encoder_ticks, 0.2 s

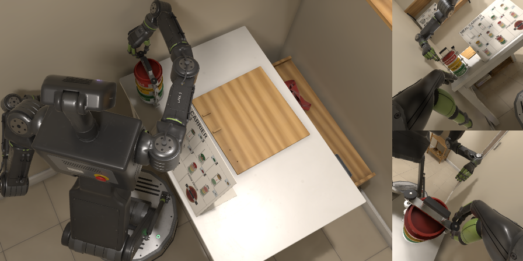R joints 82 0 -84 37 117 -91 -96, 521 27 225, -1 1 -100, -67 75 1, 19, tips 15 28 125, 24 62 126, 6 63 127, -10 40 66, -22 39 59. L joints -35 12 38 132 86 -85 -66, 233 252 144, 21 -31 -93, -55 75 -37, 96, tips 15 12 123, 21 -106 124, 4 -106 125, -13 -107 122, -28 -104 102. Torso joints 473. Base. Camera -356 -372 1650, 39 6 -92, 24 -97 4
2978,2053,1097,2469,3385,1013,955,19,15,28,125,24,62,126,6,63,127,-10,40,66,-22,39,59,1655,2185,2480,3551,3024,1084,1292,96,15,12,123,21,-106,124,4,-106,125,-13,-107,122,-28,-104,102,473,0,0,2048

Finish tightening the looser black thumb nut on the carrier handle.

2978,2051,1097,2466,3384,1012,954,3,18,53,115,22,54,122,5,53,120,-10,40,63,-21,40,57,1655,2185,2480,3551,3024,1083,1292,96,15,12,123,21,-106,124,4,-106,125,-13,-107,122,-28,-104,102,473,0,0,2048
